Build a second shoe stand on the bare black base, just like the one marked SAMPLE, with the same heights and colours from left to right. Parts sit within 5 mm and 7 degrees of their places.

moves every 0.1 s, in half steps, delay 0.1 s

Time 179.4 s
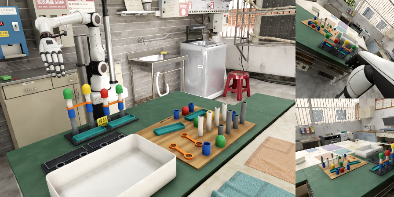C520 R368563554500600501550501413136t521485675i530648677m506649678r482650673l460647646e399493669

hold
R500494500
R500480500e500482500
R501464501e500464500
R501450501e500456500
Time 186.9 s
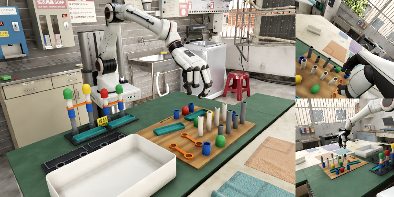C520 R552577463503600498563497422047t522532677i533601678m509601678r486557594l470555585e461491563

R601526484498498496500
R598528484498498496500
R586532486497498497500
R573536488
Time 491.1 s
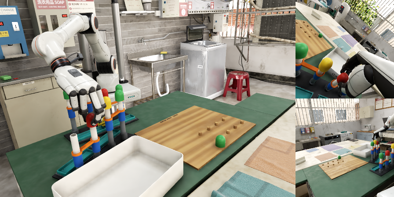C520 R445581421504600496581494442030t522540676i534591678m509591678r486561580l469559573e422499540

R500516503t501509498i499496499m500496499
R500504503499500499500t501510498r499500500l501500500
Rt501509498
hold
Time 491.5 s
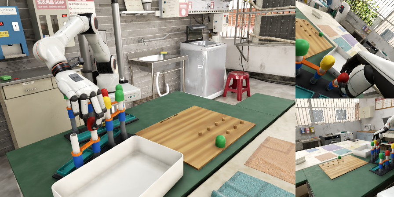C520 R445584421505600496581494442029t522540676i534591678m508591678r486561580l469559573e422500540

Rt500506499i500497499m500497499r500500499
Rt500502500i500499500m500499500
R500498503t500499500i500501500m500501500r500500501
R500496503t500499500i500502500r500500501
R500490503t500498500i500502500m500502500
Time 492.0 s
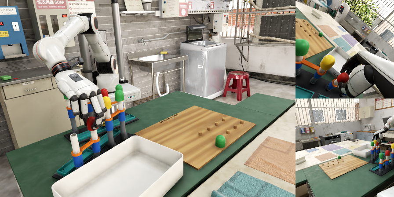C520 R445584421505600496581494442032t522539677i534592678m508592678r486561580l469559573e422499540

R500464503t500498500i500502500m500503500
R503434503t500495500i500506500m500507500r500499502l500499502
R523416505t500490500i500511500m500512500r500500505l501497504
R549418509501502501500t500488500i500513500m500513500r500500506l501498507
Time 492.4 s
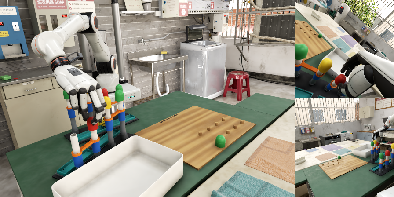C520 R445574421505600495581493442042t522535677i534598678m508598678r486560582l469558574e423498542

R580436514501504501500r500500505l501499504
R600460518500506500500r500499503l500500502
R610482519500506500500t500499500r500500503l500500502
R608492518500508500500r500500503
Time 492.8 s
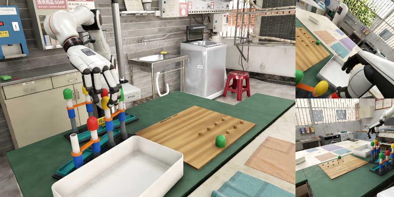C520 R463563424504600496579494439063t522524677i534609678m509609678r486560588l469556580e430494546

R611498518499508499500r500500503l501500502
R610500519499508499500r500499502l501500502
R611500518499510499500l501500503
R611502518499510499500r500499501
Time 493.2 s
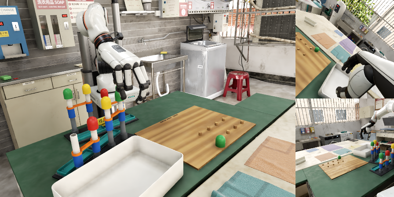C520 R488563427503600496575495434063t522524677i534609678m508609678r486559592l470556583e439493549

R613506519499510499500r500499501
R611510518499510499500r500499501
R607512517499510499500r500499501
R610516517500510497500
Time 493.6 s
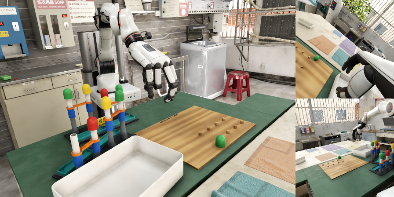C520 R512565430503600496569495428063t522524677i534609678m508609678r486558593l470556584e448495549

R610522517500508497500
R607528517499508499500
R604536517499508499500
R600542516499508499500
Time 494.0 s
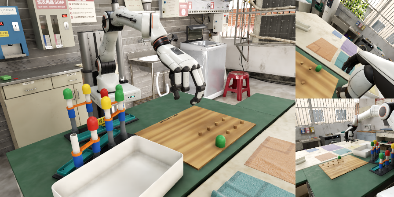C520 R536571433503600497564496423063t522524677i534609678m508609678r486557594l470556584e459501547

R593552514499506499500
R588562513499506499500
R578578512
R564588510499502499500
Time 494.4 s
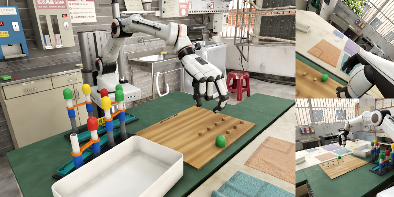C520 R556583436502600497560496420063t522524677i534609678m508609678r486557594l470556584e471511544

R543590507497502497500
R527586503
R510568501
R503552500
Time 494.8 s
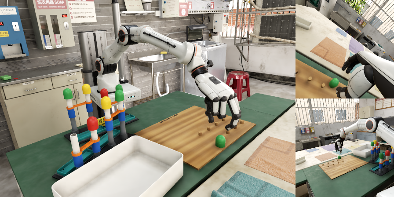C520 R566602437503600496559495420063t522524677i534609678m508609678r486557594l470556584e476518542

R497524500
R496508502
hold
R496498499
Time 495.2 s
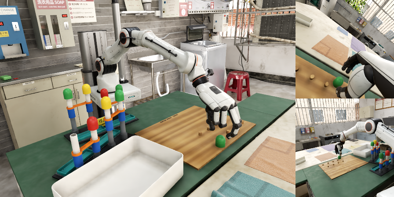C520 R566607437503600496559495420063t522524677i534609678m508609678r486557594l470556584e476519542

hold
R497490500
R497482500
R499492499
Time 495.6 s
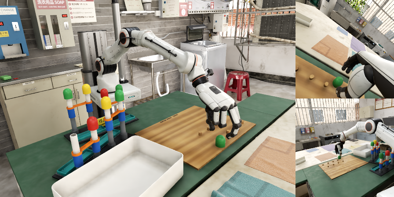C520 R566606437503600496559495420063t522524677i534609678m508609678r486557594l470556584e476519542

R500510500
R499514501
hold
hold
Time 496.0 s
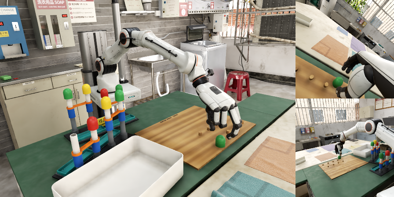C520 R566608436503600496559495420063t522524677i534609678m508609678r486557594l470556584e476520541

hold
R497488500
R499482501
R499492501
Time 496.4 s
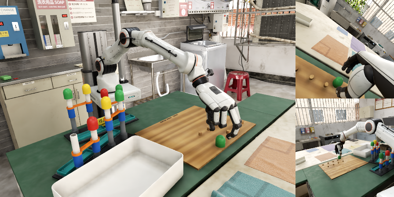C520 R566606436503600496559495420063t522524677i534609678m508609678r486557594l470556584e476519542

R499510501501500501500
R497512500
hold
hold
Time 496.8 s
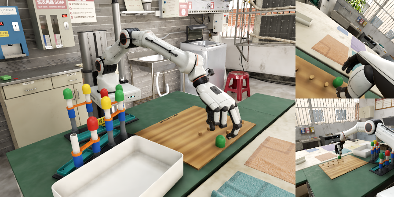C520 R566608436503600497559496420063t522524677i534609678m508609678r486557594l470556584e477520541

hold
R497490503
R497482503
R499492501
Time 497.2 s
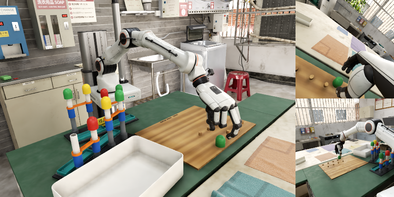C520 R566606437503600496559495420063t522524677i534609678m508609678r486557594l470556584e476519542

R497510500
R497514500
hold
hold
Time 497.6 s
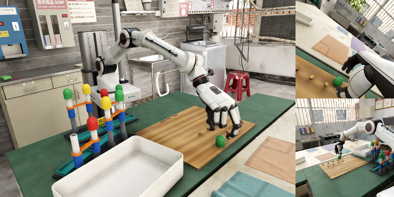C520 R566608436503600496559496420063t522524677i534609678m508609678r486557594l470556584e477520541

hold
hold
hold
R499498501
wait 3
R497488503
R497482503
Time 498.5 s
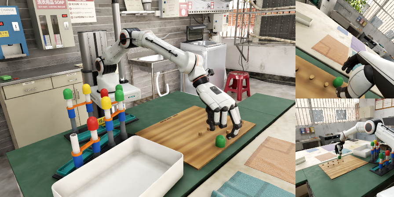C520 R566607437503600496559496420063t522524677i534609678m508609678r486557594l470556584e477520541

R499492501
R497510500
R497514500
hold
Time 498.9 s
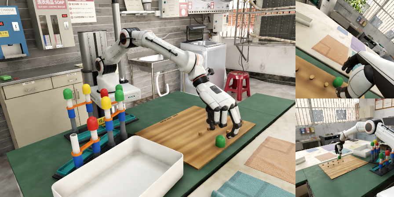C520 R566608437503600497559496420063t522524677i534609678m508609678r486557594l470556584e477520541

hold
hold
hold
R499520501t500506500i500494500m500494500
R499544501t500511500i500489500m500489500
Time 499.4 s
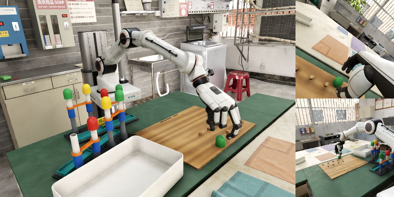C520 R566609437503600496559495420060t522526677i534607678m508607678r486557594l470556584e477521541

R497552503t500512500i500488500m500488500
R497540500t500510500i500489500m500489500
R497518500t500503500i500495500m500495500
Rt500503500i500497500m500496500
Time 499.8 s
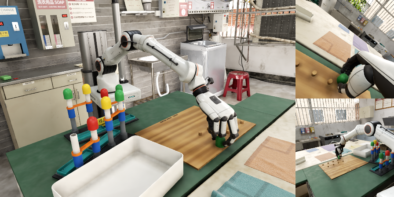C520 R566618437503600496559496420034t522538677i534593678m508593678r486557594l470556584e478524540

Rt500505498i499497499m500497498r500500499l500500499
Rt501512497i499494498m500494497r500500496l500500496
Rt500509498i499496499m500495498r500500496l501500496
Rt500510498i499496499m500494498r500500496l501501496
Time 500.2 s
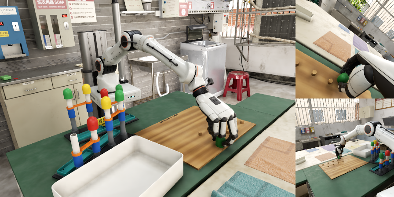C520 R566618437503600496559495420030t522540676i534591677m508592677r486557590l470556581e478523540

Rt500513497i499495499m500493498r500500496l501501496
R496494502i499494499r500501496
R487474499t501513497i499493499m500492498r500501496l500501497
R476452494r500501496l500501497
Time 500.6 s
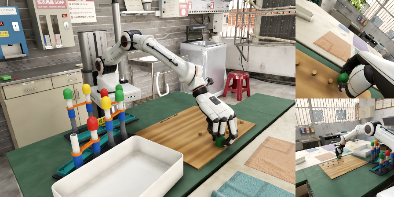C520 R565616437503600496559496420030t522540676i533591678m509592678r486558585l470557577e477522540

R446440485r499501496l500501497
R420444481t500510498i500495499m500494498r499501496l500501497
R404452474501502499500t500509498i500496498m500495498r499501497
R400456473r500502498
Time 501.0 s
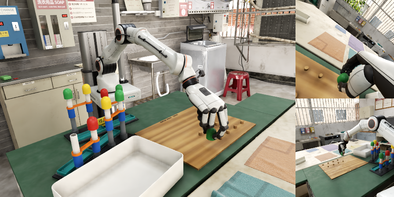C520 R550605433503600496559494419030t522540676i534590678m509592678r486559580l469559573e468512542

R397462473t500508498i499497499l500501499
R400462473501502501500t500509498r500502499
R400464473t500510498i499495499m500494498
R398462475501502501500
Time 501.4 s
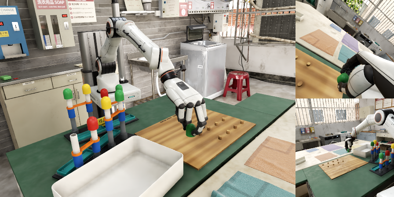C520 R529597427504600496558494419030t522540676i533590678m509592678r486561579l469560572e458504542

R400464473
R398462472501502501500i500496499
R400462473
R401464474500502500500t500508498i499497499m500495498
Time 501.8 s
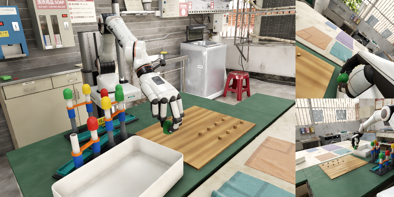C520 R507589421504600496557495418030t522540676i534590678m509592678r486561579l469560572e448500543

R398462475500504500500
R401464474t500506499i499498500m500496499
R401464474501502501500
R401462474501502501500t500508498i500497499
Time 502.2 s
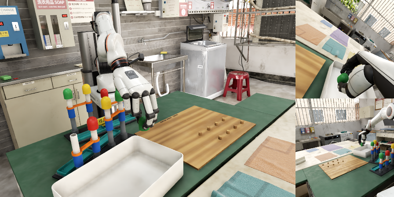C520 R486582415504600496555494417031t522539676i533591678m509592678r486561579l469560572e440498542

R401462474m500495498
R401464474500502500500t500507498
R401464474
R401462474500502503500t500509498i499496499m500494498
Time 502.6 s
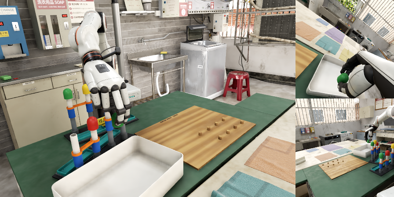C520 R464574409505600496554494416030t522540676i534590678m509592678r486561579l469560572e432499540

R403464476500504503500t500512498i499495499
R403468476t501513497m500493497
R410476477t500510498i499496499m500494498
R418486479
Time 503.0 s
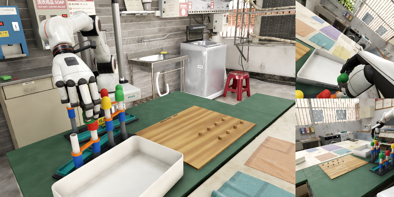C520 R443567404504600496553495415030t522540676i534590678m509592678r486561579l469560572e424504536

R443502485t500509498
R466516493t500508498m499495498
R486514498t500507498i500497499
Rt500505499i500498500m500496499
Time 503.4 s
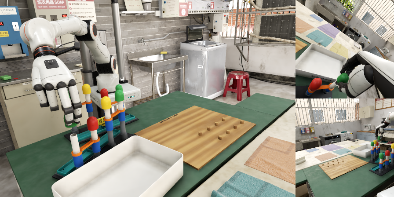C520 R434570402504600496553495415030t522540676i534590678m508592678r486561579l469560572e421508533

Rt500505499m500497499r500500501l501499501
Rt500506499m500496499
Rr499500500
Rt500505499
R502498504m500497499
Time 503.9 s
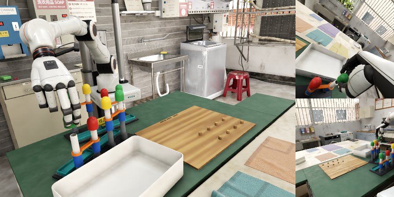C520 R434569401503600496553495415031t522539676i534591678m508592678r485561580l469559573e421508533

R504498504t500504499i500499499r500500501l501500501
Rr500500502
Rr500499502l501499502
Rt500506499i499498500
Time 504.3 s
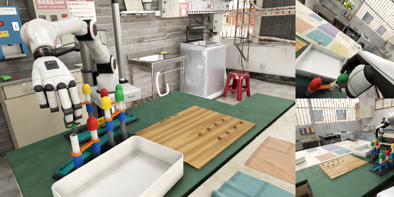C520 R435569402503600496553495415031t522539676i534591678m508592678r486560582l469559574e421507533

Rt500507498i499497499m500496498r500500499l500500499
R500504503t501508498m500495498r500501498
R500520503i500496499l500501498
R500532503501500499500t500510498m500494498r500501498
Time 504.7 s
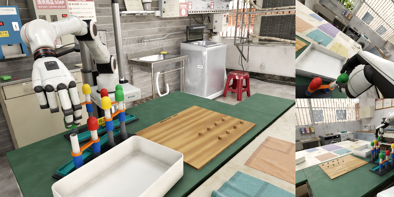C520 R435571402503600496553495415030t522540676i534590677m508592678r486560581l469559573e421507533

R500532503t500511498i499495499m500493498
R500524503
R500518503t500510498m500494498
R501514501t500508498i500496499
